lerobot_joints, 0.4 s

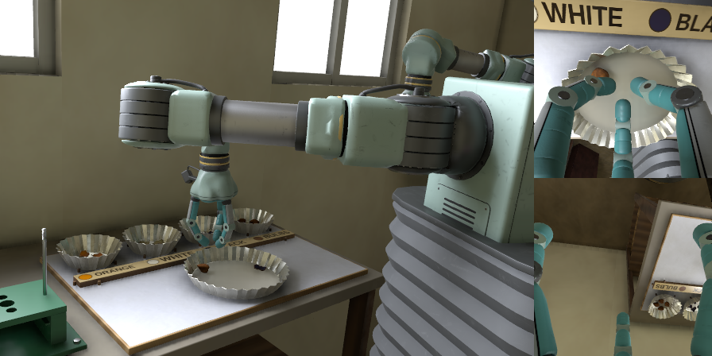R joints 103 23 -84 104 -117 121 132, 448 -64 259, 0 0 -100, 0 100 0, 142, tips 0 -82 147, 71 41 147, -71 41 147. L joints 87 71 -97 109 -120 95 -25, 421 390 79, -1 -6 -100, 83 -56 2, 19, tips 0 18 147, 15 -9 147, -15 -9 147. Torso joints 346. Base. Camera -560 646 468, 91 -33 -24, -32 -94 9
{"right_j1.pos": 102.9, "right_j2.pos": 22.8, "right_j3.pos": -84.1, "right_j4.pos": 103.9, "right_j5.pos": -117.0, "right_j6.pos": 120.6, "right_j7.pos": 131.5, "right_grip.pos": 100, "right_thumb_x.pos": 0.0, "right_thumb_y.pos": -81.8, "right_thumb_z.pos": 146.7, "right_index_x.pos": 70.7, "right_index_y.pos": 40.8, "right_index_z.pos": 146.7, "right_middle_x.pos": -70.7, "right_middle_y.pos": 40.8, "right_middle_z.pos": 146.7, "left_j1.pos": 86.7, "left_j2.pos": 71.3, "left_j3.pos": -96.6, "left_j4.pos": 109.4, "left_j5.pos": -120.0, "left_j6.pos": 95.2, "left_j7.pos": -24.7, "left_grip.pos": 13, "left_thumb_x.pos": 0.0, "left_thumb_y.pos": 17.6, "left_thumb_z.pos": 146.9, "left_index_x.pos": 14.9, "left_index_y.pos": -8.7, "left_index_z.pos": 146.7, "left_middle_x.pos": -15.0, "left_middle_y.pos": -8.6, "left_middle_z.pos": 146.6, "t1.pos": 346.0, "forward.pos": 0.0, "left.pos": 0.0, "turn_left.pos": 0.0}

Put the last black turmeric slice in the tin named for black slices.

{"right_j1.pos": 102.9, "right_j2.pos": 22.8, "right_j3.pos": -84.1, "right_j4.pos": 104.0, "right_j5.pos": -117.1, "right_j6.pos": 120.6, "right_j7.pos": 131.6, "right_grip.pos": 100, "right_thumb_x.pos": 0.0, "right_thumb_y.pos": -81.8, "right_thumb_z.pos": 146.7, "right_index_x.pos": 70.7, "right_index_y.pos": 40.8, "right_index_z.pos": 146.8, "right_middle_x.pos": -70.7, "right_middle_y.pos": 40.8, "right_middle_z.pos": 146.8, "left_j1.pos": 84.5, "left_j2.pos": 65.1, "left_j3.pos": -94.7, "left_j4.pos": 122.9, "left_j5.pos": -125.7, "left_j6.pos": 96.2, "left_j7.pos": 12.4, "left_grip.pos": 13, "left_thumb_x.pos": 0.0, "left_thumb_y.pos": 17.7, "left_thumb_z.pos": 146.9, "left_index_x.pos": 14.8, "left_index_y.pos": -8.2, "left_index_z.pos": 147.0, "left_middle_x.pos": -15.3, "left_middle_y.pos": -8.9, "left_middle_z.pos": 146.7, "t1.pos": 346.5, "forward.pos": 0.0, "left.pos": 0.1, "turn_left.pos": 0.0}
